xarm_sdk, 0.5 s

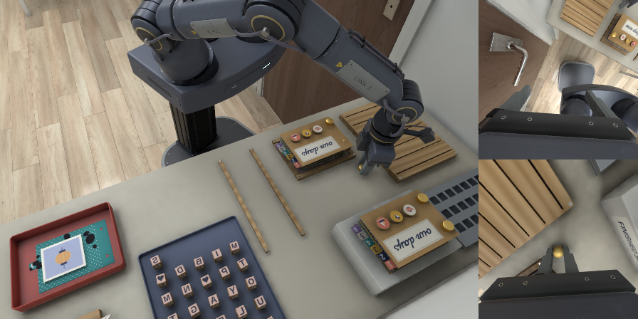R 588 -17 16, -1 0 -100, 60 -80 0, 20. L 273 270 355, 0 0 -100, 0 -100 0, 110. Base. Camera 677 -570 668, -41 42 -81, 71 70 1
right.set_servo_cartesian([587.9, -17.1, 16.0, 180.0, 0.4, 37.2])
right.set_gripper_position(155)
left.set_servo_cartesian([273.1, 269.9, 355.1, 179.9, 0.1, 0.0])
left.set_gripper_position(850)
base.move(0.0, 0.0, 0.0)

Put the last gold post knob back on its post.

right.set_servo_cartesian([587.9, -16.7, 44.1, 180.0, 0.4, 37.2])
right.set_gripper_position(94)
left.set_servo_cartesian([273.0, 269.9, 355.1, 179.9, 0.1, 0.0])
base.move(-0.2, 0.0, 0.0)
